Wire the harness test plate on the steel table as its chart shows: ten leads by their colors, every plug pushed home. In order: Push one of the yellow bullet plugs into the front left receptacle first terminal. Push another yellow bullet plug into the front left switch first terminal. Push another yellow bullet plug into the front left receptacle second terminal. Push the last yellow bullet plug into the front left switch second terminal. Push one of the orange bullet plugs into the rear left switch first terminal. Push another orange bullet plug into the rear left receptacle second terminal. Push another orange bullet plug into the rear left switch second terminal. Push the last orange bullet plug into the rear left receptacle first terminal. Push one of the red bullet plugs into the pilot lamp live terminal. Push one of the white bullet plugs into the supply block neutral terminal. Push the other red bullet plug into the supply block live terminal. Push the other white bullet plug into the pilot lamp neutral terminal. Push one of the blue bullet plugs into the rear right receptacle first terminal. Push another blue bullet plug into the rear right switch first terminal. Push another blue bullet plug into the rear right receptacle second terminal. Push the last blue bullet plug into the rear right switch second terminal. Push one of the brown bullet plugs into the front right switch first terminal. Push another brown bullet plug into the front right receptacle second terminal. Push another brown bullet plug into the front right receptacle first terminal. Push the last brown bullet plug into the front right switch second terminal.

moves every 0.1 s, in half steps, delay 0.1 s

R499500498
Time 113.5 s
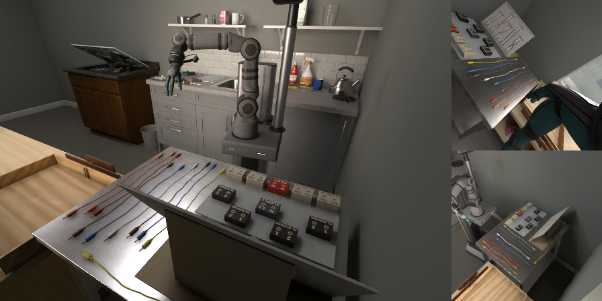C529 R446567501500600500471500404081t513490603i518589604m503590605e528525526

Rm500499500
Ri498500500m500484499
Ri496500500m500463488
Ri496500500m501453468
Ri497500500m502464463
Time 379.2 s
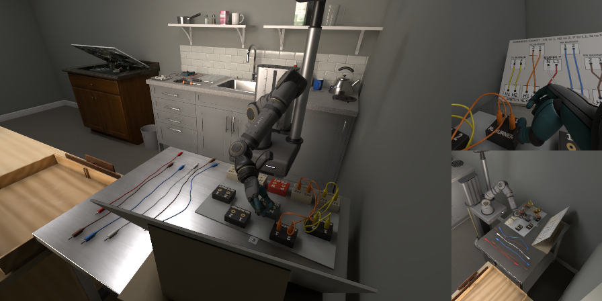C529 R534615364562563454455480413012t514522591i514557592m505536562e560548454

B479475500
B470464500
B465459499
R500498503 B464460499
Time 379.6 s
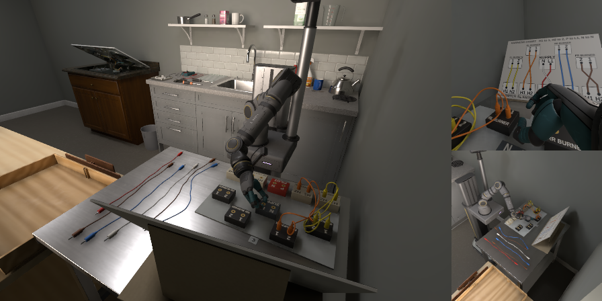C529 R528615380562563453455480413012t514522591i514557592m505536562e554548469

B469466500
B479476500
hold
hold
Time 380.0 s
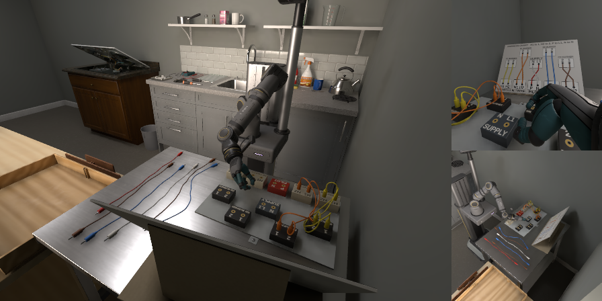C529 R523615393562563453455480413012t514522591i514557592m505536562e549548482

hold
hold
hold
hold
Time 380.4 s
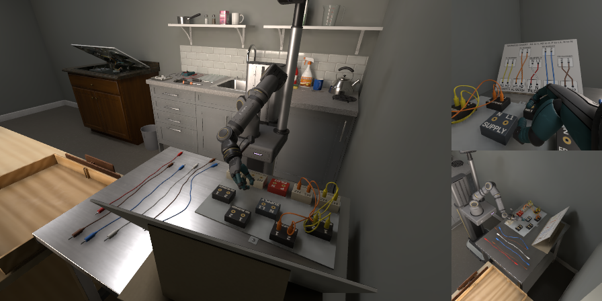C529 R523615392562563453455480413012t514522591i514557592m505536562e549548482

hold
R496492498497500500500
R491484494492502503500
R483474487485504506500
R474470482477506509500
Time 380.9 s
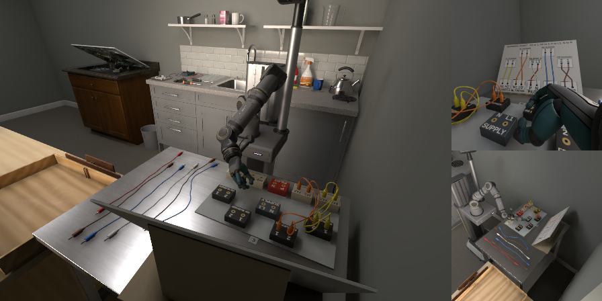C529 R522613391561562451455477414012t514522591i514557592m505536562e549548482

R462476475468510511500
R449486470460514516500
R431490469452522522500e501552460
R412486470445532530500e500562456
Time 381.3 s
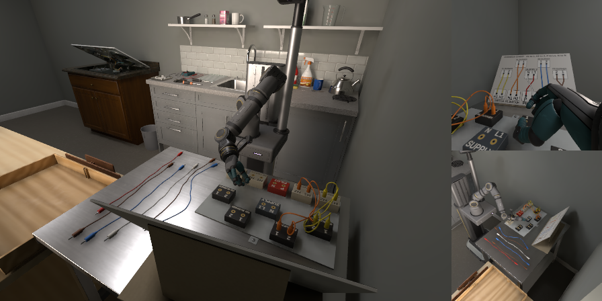C529 R515610386553555436452457424012t514522591i514557592m505536562e548552478

R388476477441544535500e498566457
R366468485440556540500e492566459
R346466502444570543500e490564463
R335466520453582544500e485560466
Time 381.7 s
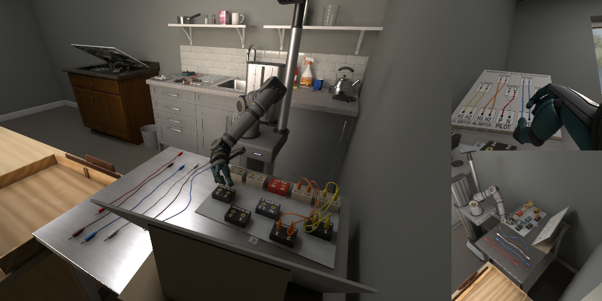C529 R498606382527541413448430451012t514522591i514557592m505536562e548562472

R325470545462592542500e483552473
R320476565472600537500e479544478
R319484588482608530500e478534484
R324490607494612522500e472526485
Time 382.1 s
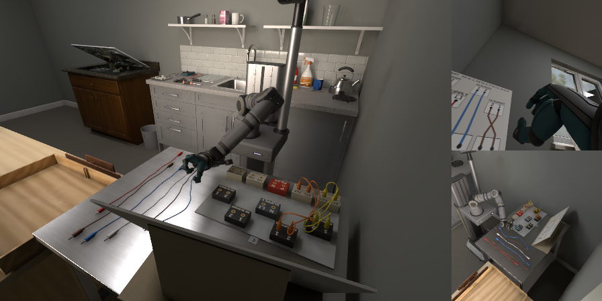C529 R469601388474522406453412492012t514522591i514557592m505536562e544570468

R333498628504616512500
R345506644514618502500
R364514657525620490500
R383522666531618475500
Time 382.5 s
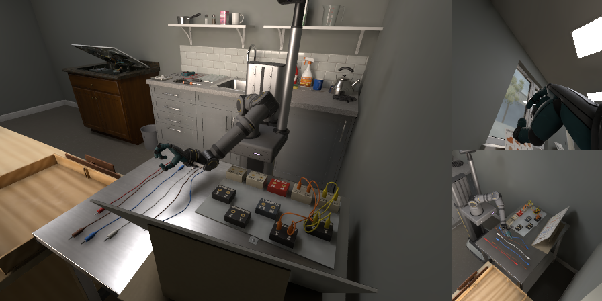C529 R438600412418521446464409519012t514522591i514557592m505536562e539570467

R409530671538614460500
R433536674540608446500
R462538670543600432500
R488536661543592420500
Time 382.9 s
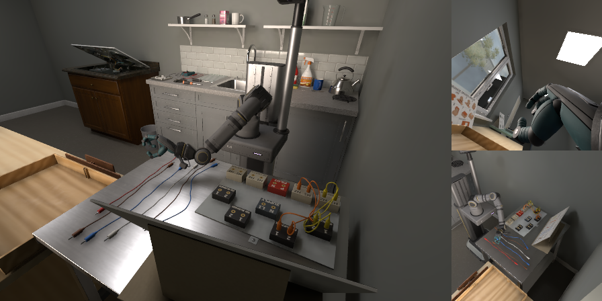C529 R425605438410543500459412524012t514522591i514557592m505536562e530561470

R518524645541582406500
R544510629537572397500
R565500604529558390500
R576496581521546389500
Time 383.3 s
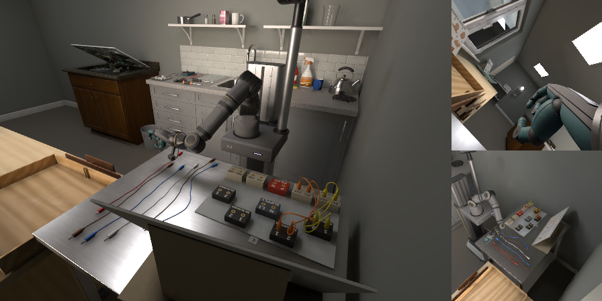C529 R431611465457575550428438532012t514522591i514557592m505536562e521549479

R580496556512534397500
R577498535505524408500
R567508521501516423500
R557522511498510435500
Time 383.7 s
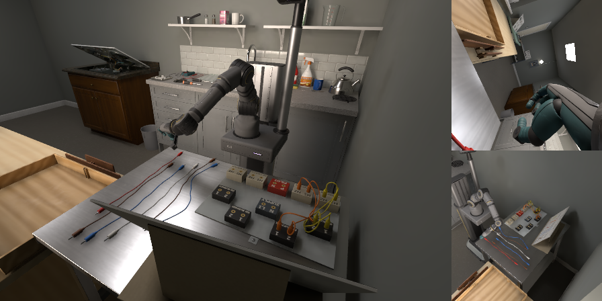C529 R445611473508581558412479542012t514522591i514557592m505536562e515543486

R542542507498506452500e484508499
R528556502497504468500
R516554501497502482500
R507544500
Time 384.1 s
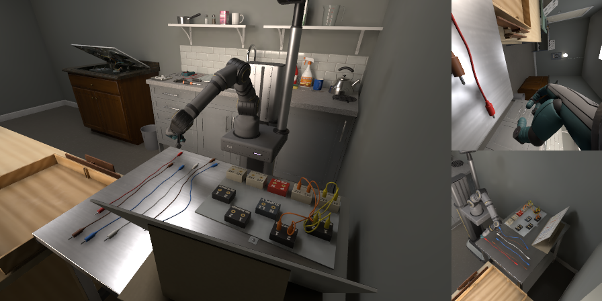C529 R451617474526578557411498545012t514522591i514557592m505536562e513544486

R503526500
hold
hold
hold
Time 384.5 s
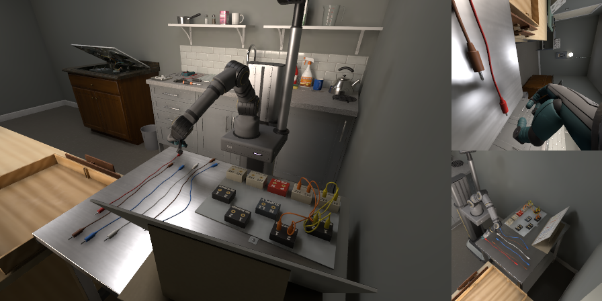C529 R452622473528578556411500545012t514522591i514557592m505536562e512545485

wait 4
R496512498502498499500
R496524495502496499500
R495542494502494499500
R498552494500492500500
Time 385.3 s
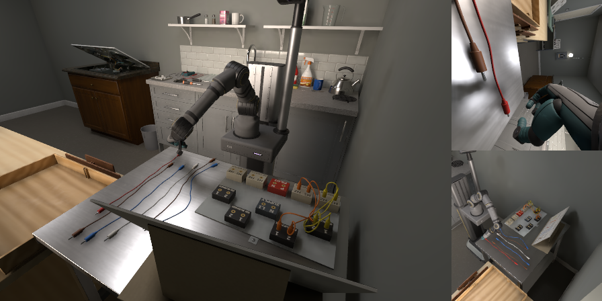C529 R451624473528577557410500544012t514522591i514557592m505536562e511547484

R498550497
R499540498t500503500i500497500
R497526500t500505500i500495500
R500516500
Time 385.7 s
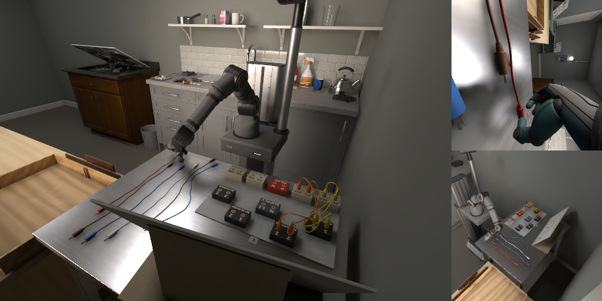C529 R451632472526577558409500541008t514525591i515554592m505536562e510550482

Ri501495500
R500504500i501495500
Rt501501500
Rt500502500i500495500
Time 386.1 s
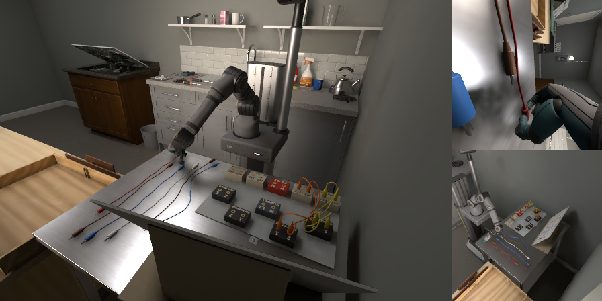C529 R451633472526578558409500541003t514527591i515550592m505536562e510550481

Rt500500499i500498499
Rt501506496i501493496m500500498
Rt502512493i502488493m500500497
Rt502513493i502488493
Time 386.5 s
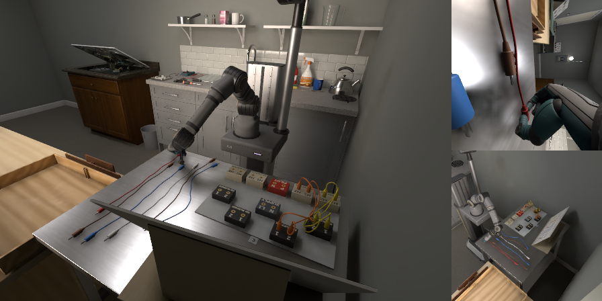C529 R451633473526578558409500541002t514528590i515548591m505536561e510550481

Rt502514493i502486493m500500497
Rm500500497
hold
Ri502486492m500500497
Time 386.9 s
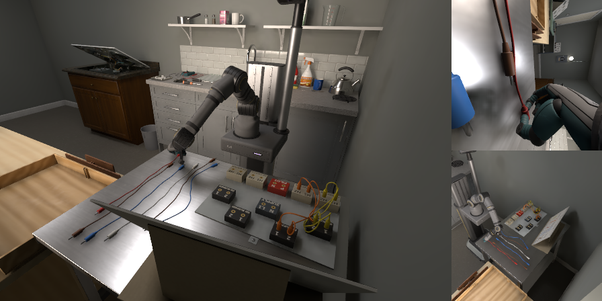C529 R451633472526578557409500541001t513528590i516548591m506536558e510550481

hold
hold
R501488502m500500498
R501468502
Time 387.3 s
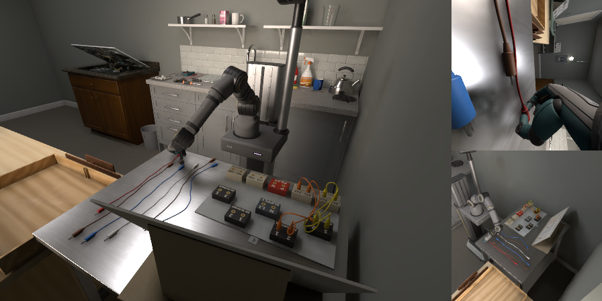C529 R451633472526578557409500541001t514528590i516548591m506536555e510550481

R498428501
R498386501t502510495i501490494m500501499e522456534
R497336500498500501500t502506497i501494496m500501499e528442549
R500296500495502504500t502508497i502493496e532438561
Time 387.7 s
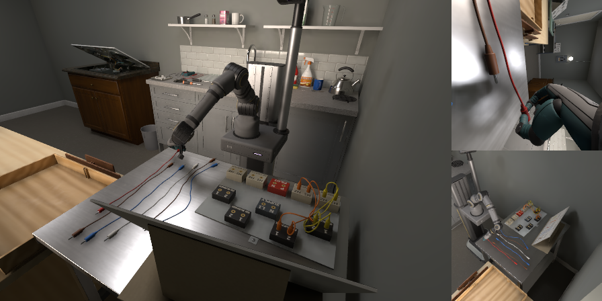C529 R451621472526578557409500541002t514528590i515547592m506537553e513544486

R500270500485504511500t502509496i502491495m500501499e534434574
R498264501474508521500t501511495i501490494
R494284492457512536500t501512494i501489493
R488316477439518549500t501514493i501487492
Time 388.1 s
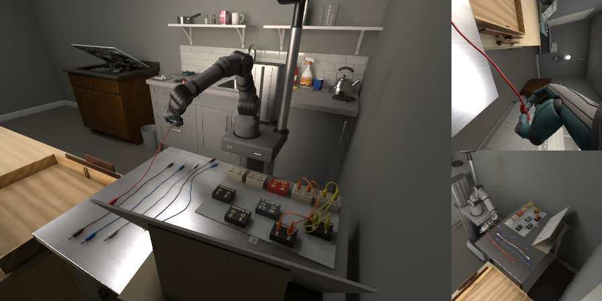C529 R451586472521585549410498543002t515528590i517548592m506538552e518534499

R475362449422522563500t502514492i502487491
R463404421409524573500
R448440390401526579500
R439462367398526581500
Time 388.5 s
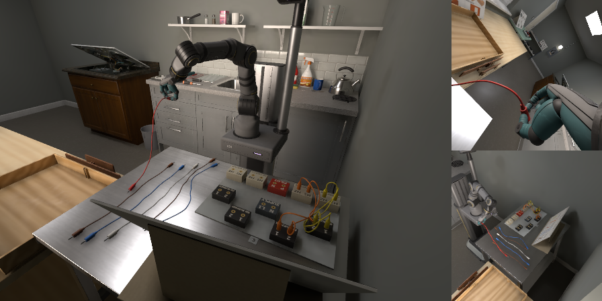C529 R444564460487599502420488558002t515528590i515547591m506538552e522529507

R435470359400526580500
R439470364403524577500
R450468386414520569500
R463464411426516558500e512516462
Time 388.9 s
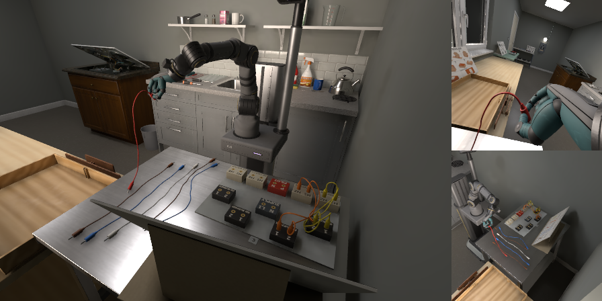C529 R434558439450578463432492573002t515529590i515547591m506538552e523531502

R475456442446510544500e513512473
R485442466462502530500
R497416482480494517500
R508394487490486507500
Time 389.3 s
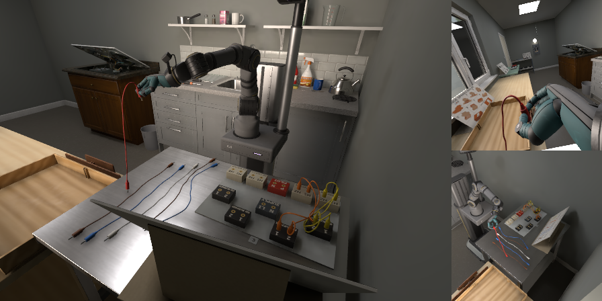C529 R430548429432549445437500578002t515528590i515547591m506538552e524532499

R524382478497480502500t500510495i502490494
R540382466498474501500
R560402450498466501500t501512494i502488492
R578426434498460501500t502513493i502487491
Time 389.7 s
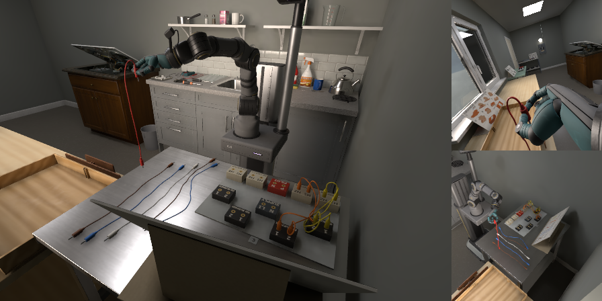C529 R436530424439548436428500569002t514529590i517547591m506538552e523532501

R593454421500456500500
R605476412500456500500t502512494i502488492
R610490406500456500500t502507497i502492495
R611498405500460500500t501505498i501494497
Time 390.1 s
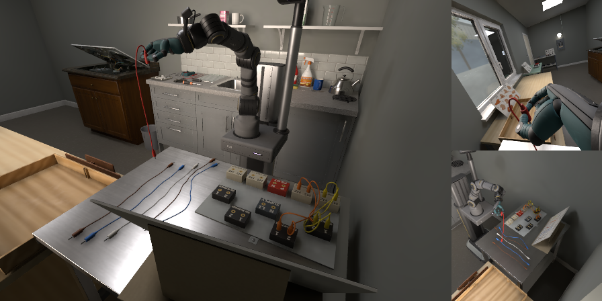C529 R452524410456548424413500550002t514528590i516547591m506538552e525531502

R611506405500464500500
R610520406500472500500
R600544416499478498500e527512473
R588570427499484498500
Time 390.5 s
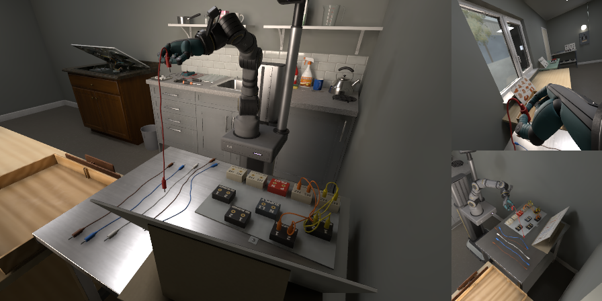C529 R471527395470548417406500534002t515528590i515547591m506538552e528533498

R568594444
R552610460498494501500
R539608479500496500500
R538594495500494500500
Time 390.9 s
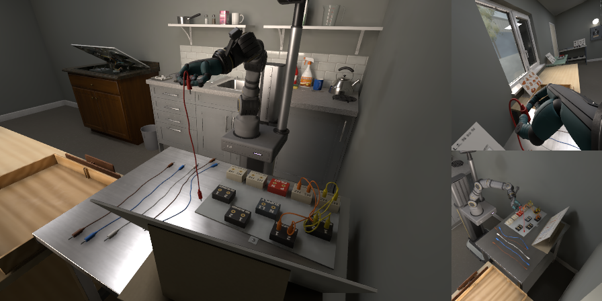C529 R481543387474547416405500530002t515528590i515547591m506538552e533533497

R557564513500490500500t501508497i502492495
R583542526500486500500t501509496i502491494
R620532540500480500500t501511495i502490493
R647538550502474499500t502512494i502488492
